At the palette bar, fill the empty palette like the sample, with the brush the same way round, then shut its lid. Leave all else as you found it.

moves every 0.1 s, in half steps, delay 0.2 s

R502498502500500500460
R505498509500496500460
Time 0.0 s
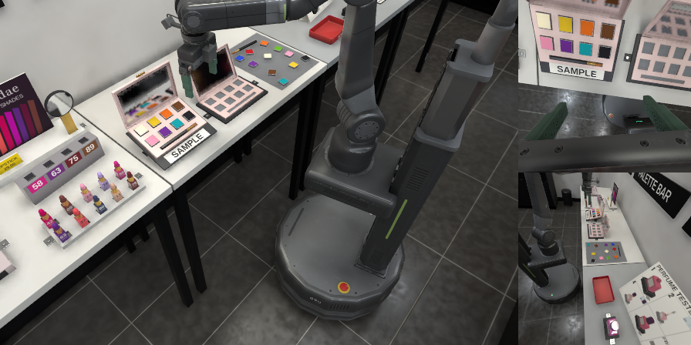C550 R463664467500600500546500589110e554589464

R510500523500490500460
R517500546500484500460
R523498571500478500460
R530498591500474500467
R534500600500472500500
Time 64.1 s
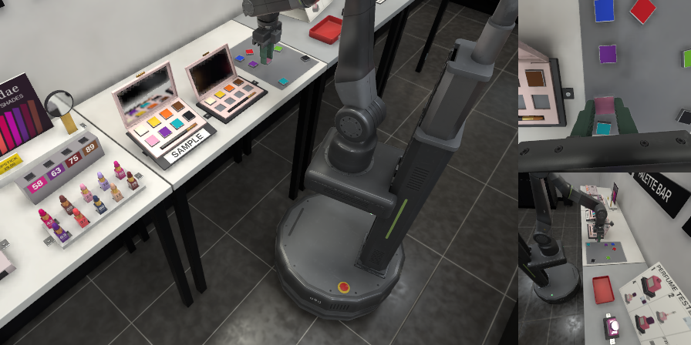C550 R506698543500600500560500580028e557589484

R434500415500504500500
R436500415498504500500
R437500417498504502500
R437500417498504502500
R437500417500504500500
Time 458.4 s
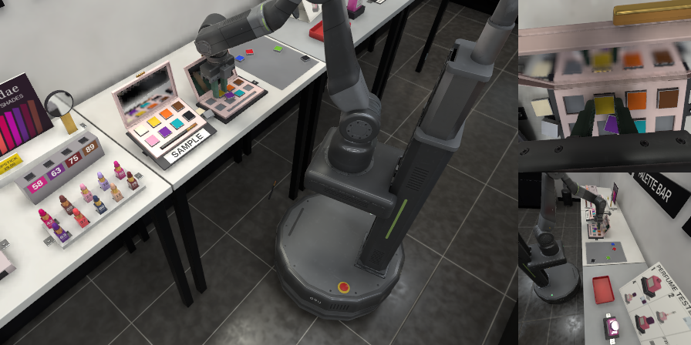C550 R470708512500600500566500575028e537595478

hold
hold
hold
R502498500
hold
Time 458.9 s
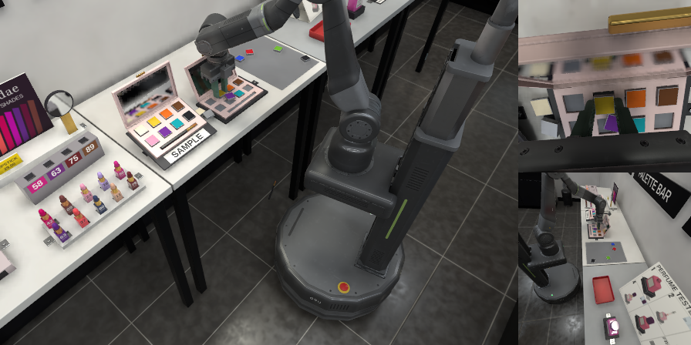C550 R470708512500600500566500575028e537595478

hold
hold
hold
R500496500
R500494500
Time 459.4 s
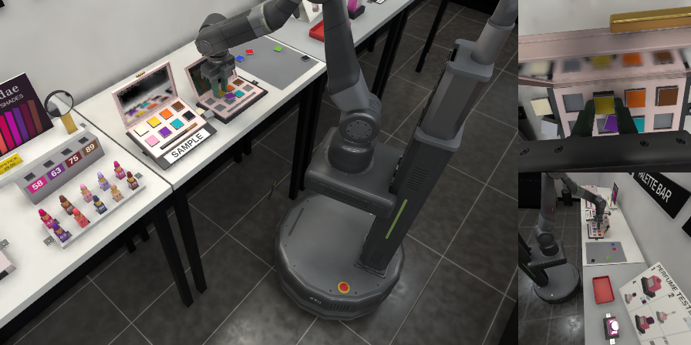C550 R470707512500600500566500575028e537595479

hold
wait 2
R500498502
R501498504
R500498502
hold
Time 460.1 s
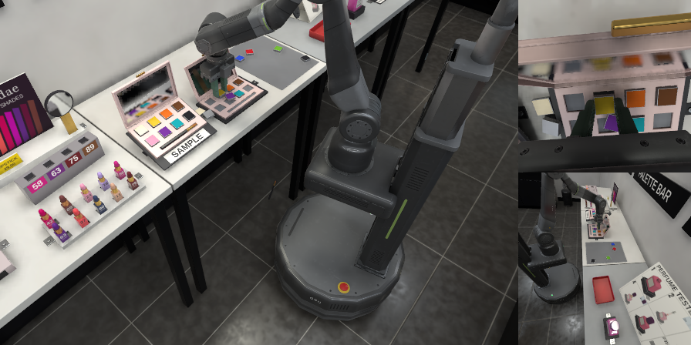C550 R470707512500600500566500575028e537595479

R502500498
hold
hold
hold
R502504500
R502510500500500500507
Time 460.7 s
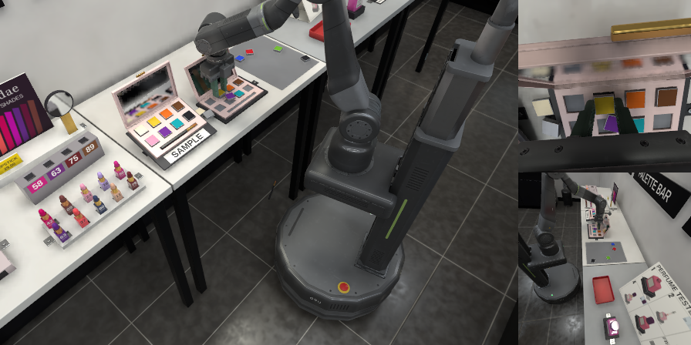C550 R470707512500600500566500575028e537595479

R502508500
R502502500
hold
hold
hold
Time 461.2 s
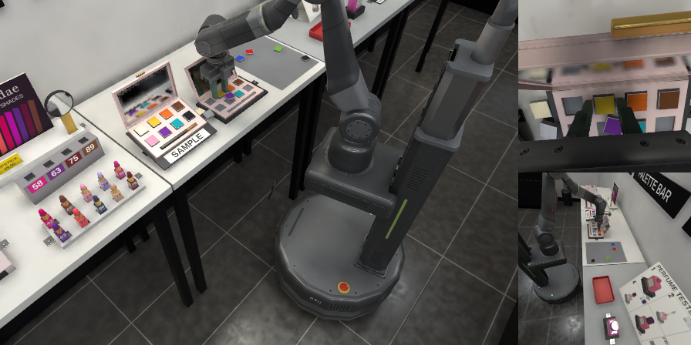C550 R470709512500600500566500575035e536595479

hold
hold
hold
hold
hold
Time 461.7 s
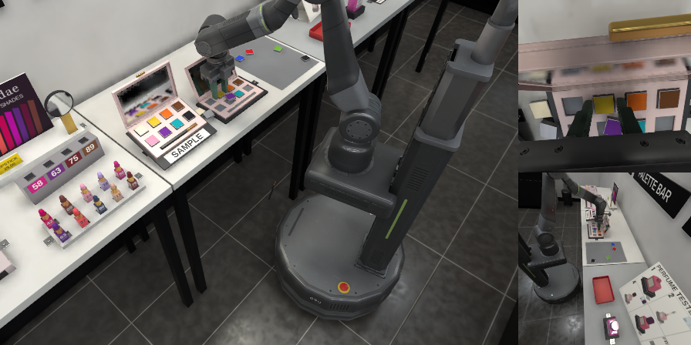C550 R470709512500600500566500575035e536595479

hold
hold
hold
hold
hold
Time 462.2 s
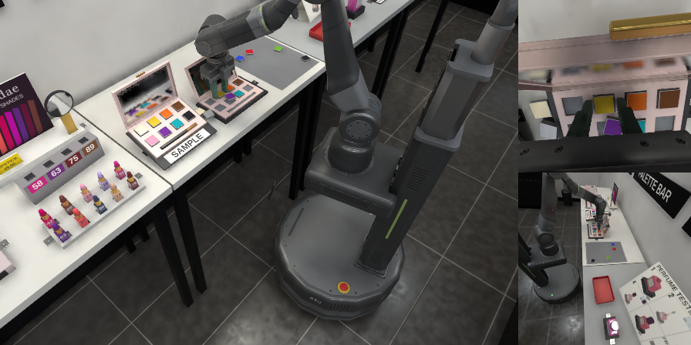C550 R470709512500600500566500575035e536595479

hold
hold
hold
hold
hold
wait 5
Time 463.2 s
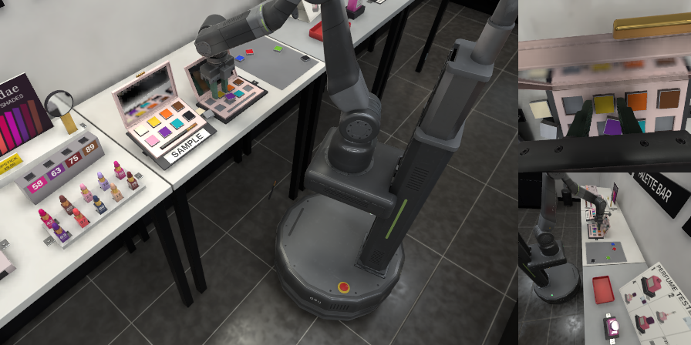C550 R470709512500600500566500575035e536595479

hold
hold
hold
hold
hold
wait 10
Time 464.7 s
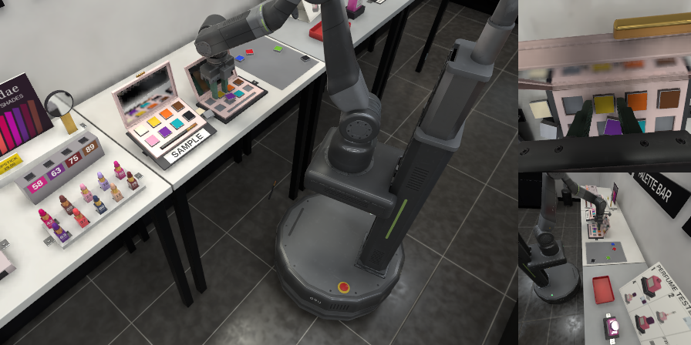C550 R470709512500600500566500575035e536595479

hold
hold
hold
hold
hold
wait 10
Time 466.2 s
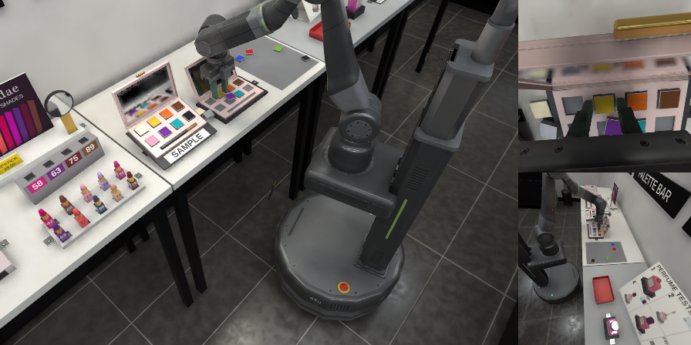C550 R470709512500600500566500575035e536595479

hold
hold
hold
hold
hold
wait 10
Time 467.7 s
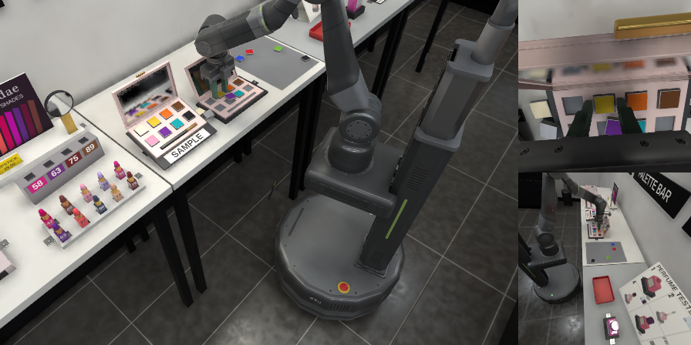C550 R470709512500600500566500575035e536595479

hold
hold
hold
hold
hold
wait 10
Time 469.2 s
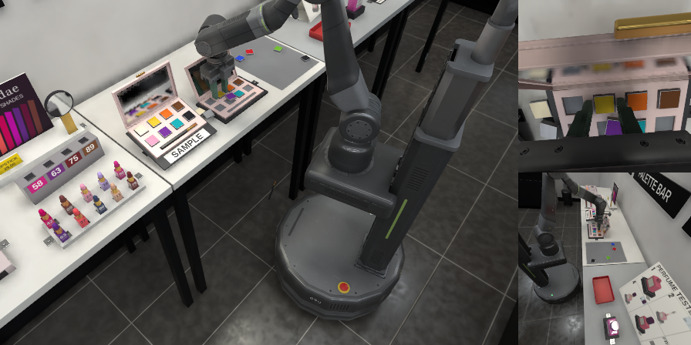C550 R470709512500600500566500575035e536595479

hold
hold
hold
hold
hold
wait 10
